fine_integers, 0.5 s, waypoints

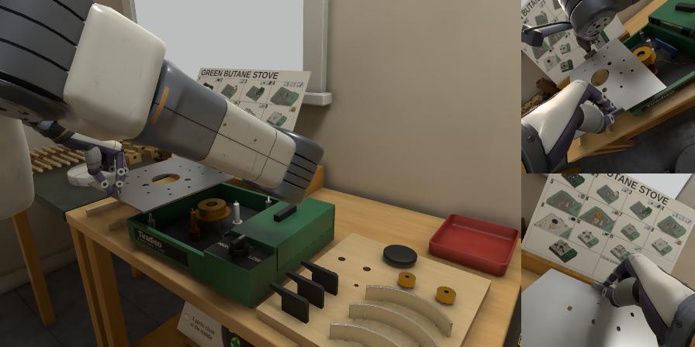R 637 -8 906, 37 20 -91, 91 -29 31, 0, tips 16 40 124, 17 53 125, 7 45 63, -10 41 57, -21 40 52. L 392 73 907, -3 -8 -100, -95 30 0, 0, tips 15 -40 124, 24 -52 126, 7 -53 125, -10 -41 57, -22 -41 51. Base. Camera -119 -509 1186, 85 40 -34, 41 -91 -3
63731,-795,90611,23744,18312,6573,0,1567,4006,12382,1653,5260,12494,668,4503,6299,-953,4089,5721,-2137,4044,5182,39246,7334,90660,18104,-24758,786,0,1509,-3973,12397,2419,-5244,12603,690,-5257,12477,-971,-4124,5655,-2181,-4113,5137,0,0,0

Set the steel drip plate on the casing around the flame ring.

61208,-13634,90223,23412,18883,6612,0,1930,7211,10664,2352,2144,10611,666,4516,6242,-1039,4157,5653,-2156,4192,5045,36421,-6404,90182,18610,-24399,823,0,1999,-7175,10697,1857,-3291,11647,431,-3734,11547,-1071,-4324,5555,-2155,-4128,5088,10,-3,5
